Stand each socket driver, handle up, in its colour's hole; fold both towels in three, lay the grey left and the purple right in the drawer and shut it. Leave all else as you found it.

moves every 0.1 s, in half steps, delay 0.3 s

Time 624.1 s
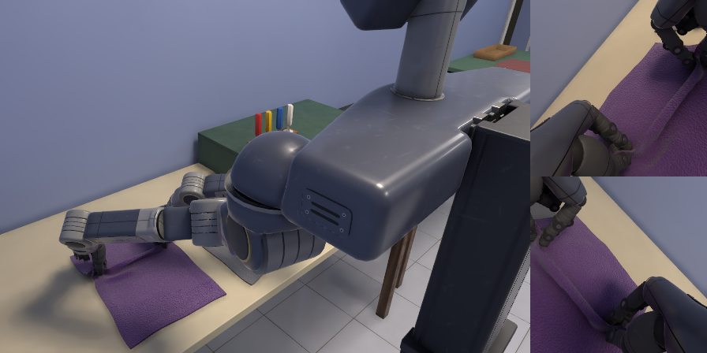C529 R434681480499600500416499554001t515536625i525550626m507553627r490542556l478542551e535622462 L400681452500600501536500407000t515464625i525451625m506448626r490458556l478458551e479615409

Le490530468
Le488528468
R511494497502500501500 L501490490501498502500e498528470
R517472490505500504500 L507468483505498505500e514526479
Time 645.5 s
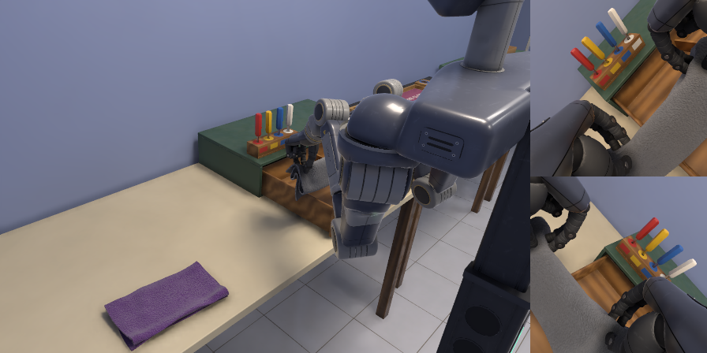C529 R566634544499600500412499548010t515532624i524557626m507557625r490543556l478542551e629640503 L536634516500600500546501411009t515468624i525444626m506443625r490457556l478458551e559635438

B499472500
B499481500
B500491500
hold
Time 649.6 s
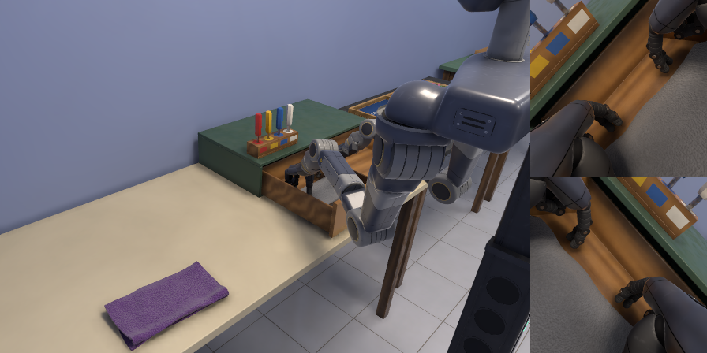C529 R566676574500600500412500548087t516493623i524595625m507595625r490541564l478539557e640644508 L536676546500600500546500411087t516507624i524405625m506405625r490459563l478460557e566638447

R499494498t499503501 L501494498t499497501
R499492498t499505501 L501492498t499493502
R501488498t500507502 L501490498t500493502l500501501
R501484498t500506501 L501486498t500494501
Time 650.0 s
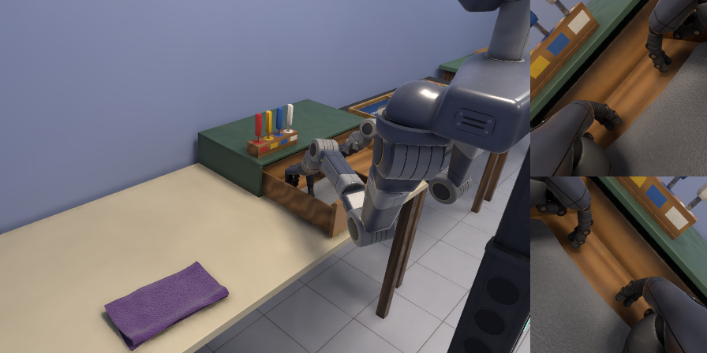C529 R566676574500600500412500548091t515490622i524596625m507595625r490540566l478539560e640644508 L537676546500600500546500411091t515510622i524405625m506405625r490459565l478460559e566638447

R501480498t500504501 L501480498t500497501
R499474498e504494516 L501472498
R502466494 L502466494
R510462488 L508462488
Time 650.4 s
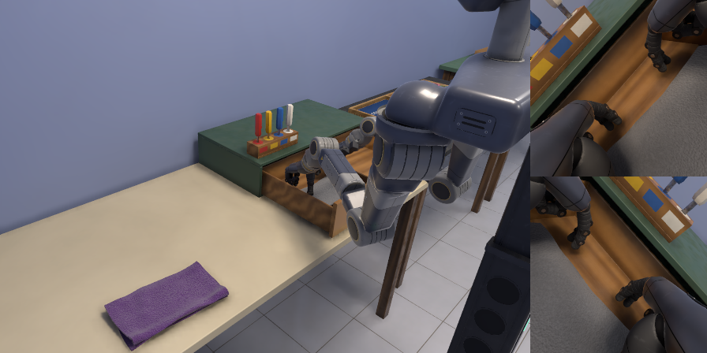C529 R566673574500600500412500548083t515497624i524596625m507595625r490540566l478539560e640643509 L537673546500600500546500411083t515503624i524405625m506405625r490460566l478461560e566638448

R516452482 L516454482
R522438475 L522440475e515500500
R524432473 L524432473
R524432473 L523434475
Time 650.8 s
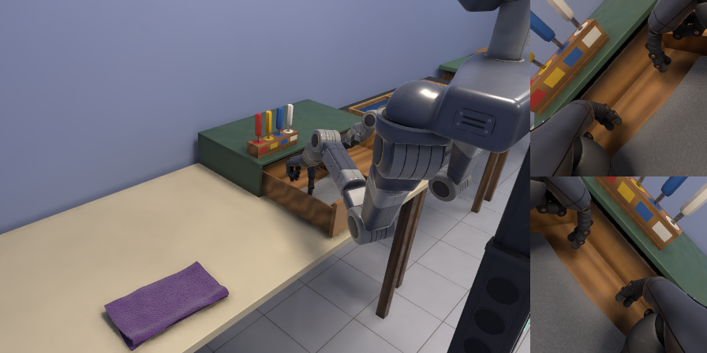C529 R567666573499600500412499548083t515498624i524596625m507595625r490540566l478539560e641643510 L538666545500600500546501411083t515502625i524405625m506405625r490459566l478461560e567638448

R519442478 L519444478
R513458483 L513458483
R507476490 L507476490
R504490495 L504490495
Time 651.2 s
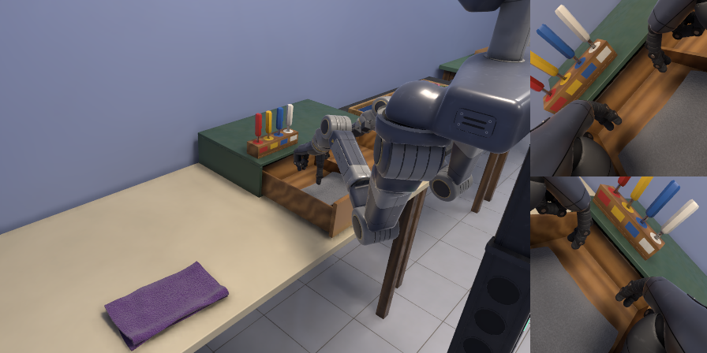C529 R572651568499600501412499548082t515498624i524596625m507595625r490540566l478539560e642642512 L543652540499600501546501411082t515502625i524405625m506405625r490459566l478461560e569637448

hold
hold
hold
R491484481t500509500i500492500m500491500 L491486481t500493500i500509500m500509500
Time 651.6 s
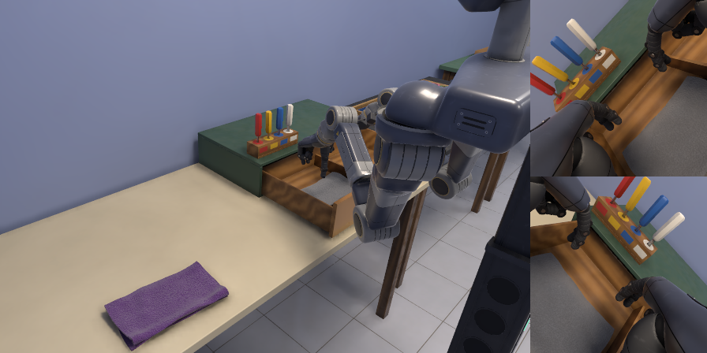C529 R574647566499600500412499548082t515498624i524596625m507595625r490540566l478539560e642642513 L544647538500600500546501411082t515502625i524405625m506405625r490459566l478461560e570637449

R477470462t500512500i500488500m500487500 L477472462t500489500i500512500m500512500
R464462442t500512500i500489500m500488500 L464464442t500490500i500512500m500512500
R456460427t500504500i500496500m500495500 L454460427t500491500i500505500m500505500
R448468417t500504500i500496500m500497500e479494515 L450468418t500497500i500504500m500503500
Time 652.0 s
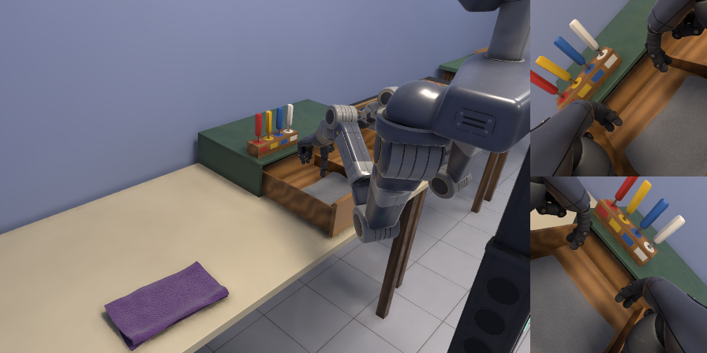C529 R571643561499600500412499548063t515507624i524586625m506585625r490540566l478539560e641642514 L541644533500600500546501411064t515494625i524415625m506415625r490459566l478461560e569637448

R446478412i500498500e478494512 L446478412t500498500i500502500m500502500
R446486410t501515499i499492500m500493499r500500498l501500498 L444486410t500499500
R444490410t500503500i500498500m500498500r500500501l501500500 L444492410t501489499i499506500m500506499r500500498l501499498
R444492410t500498500m500501501r500500501 L444494410t500498500i500502500m500502500r500501500l501500500
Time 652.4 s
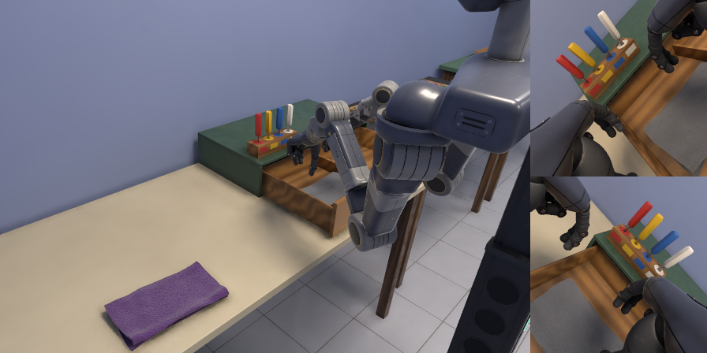C529 R561638546500600500412499548054t515512624i524582626m506581625r490540566l478539560e636641516 L531638517499600501546501411055t515489625i524419625m506419625r490459566l478461560e566640443

R444494410m500503501l500500501 L444494412i500499500m500499500r500500501
R446494410i500501500m500502500 L444494412r500500501l500500501
R446494410 L446494410
R446494410 L446494410e487502496
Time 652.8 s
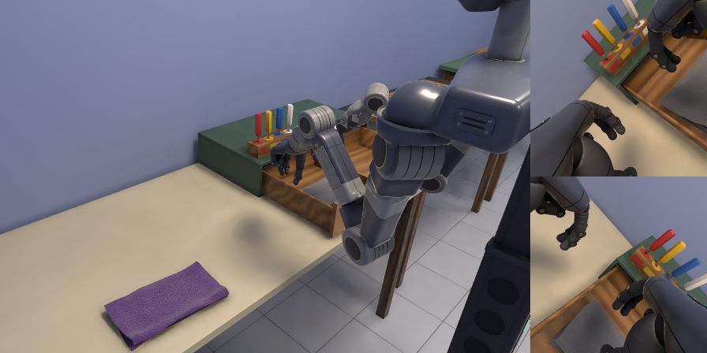C529 R548636526500600500412500548050t515514624i524580626m506579626r490540566l479539560e627639518 L519636498499600501546501411048t515485625i524422625m506422625r490460566l479461559e563643436

R446494410 L446494410e484498504
R449494415 L449494415
R453494423 L453494423
R465494440e450478492 L463496440
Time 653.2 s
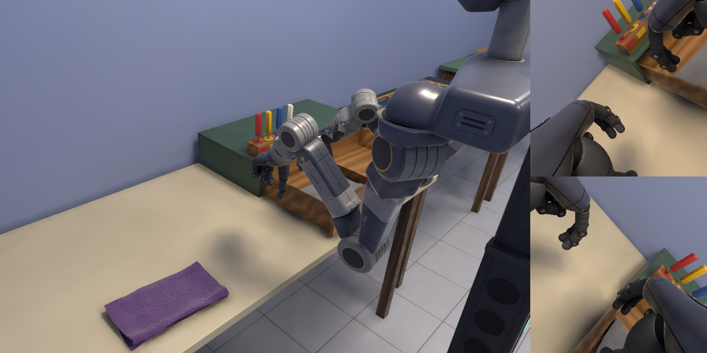C529 R535635504500600500412500548051t515514624i523580626m506580625r490540566l479539560e613635518 L505635476500600501546501411051t515486625i524420625m506420625r490460566l479461560e559644434

R476496460e468482497 L476496460
R489498480 L491498481
R500498494
hold
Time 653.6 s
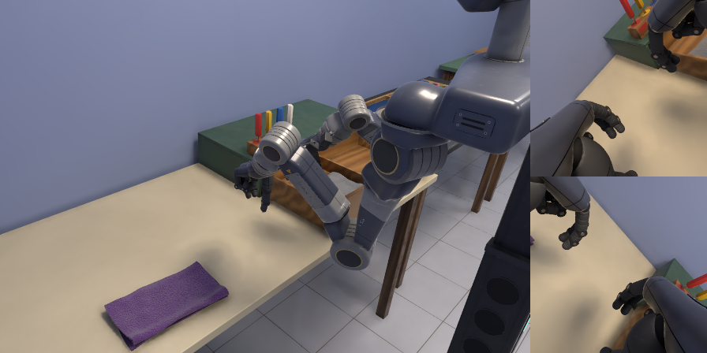C529 R527634493500600501412500548052t515514624i523580626m506580625r490540566l479539560e602630516 L498634465500600501546501411051t515486625i524420625m506420625r490460566l479461560e554643435

L502498501
hold
hold
R504500501 L504498501
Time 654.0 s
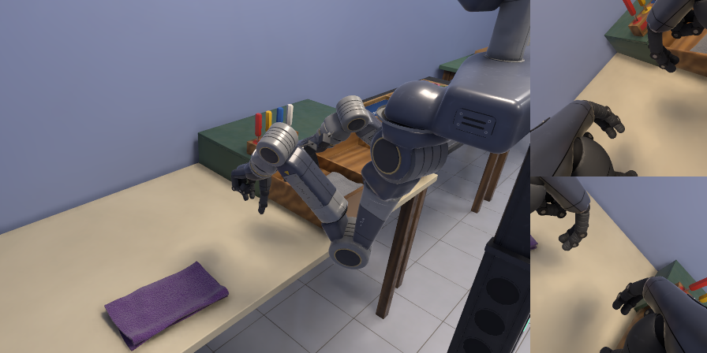C529 R527634492500600500412500548052t515514624i523580626m506580625r490540566l479539560e601630516 L498634464500600500546501411051t515486625i524420625m506420625r490460566l479461560e554642435

hold
R504498501
hold
hold
hold
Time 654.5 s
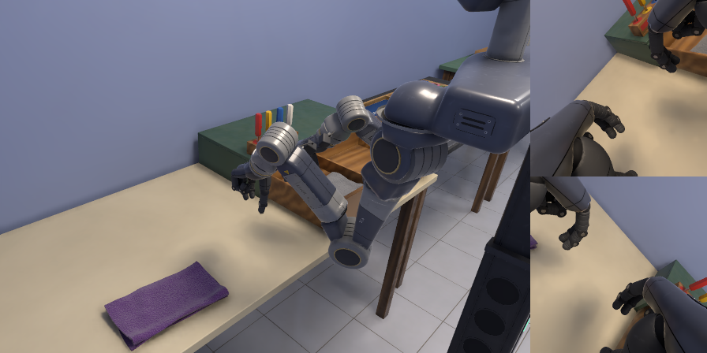C529 R527634493500600500412500548052t515514624i523580626m506580625r490540566l479539560e602630516 L498634464500600500546500411051t515486625i524420625m506420625r490460566l479461560e554642435

B500502500
B500509500
B500520500
B501530500
L494502492 B501539500
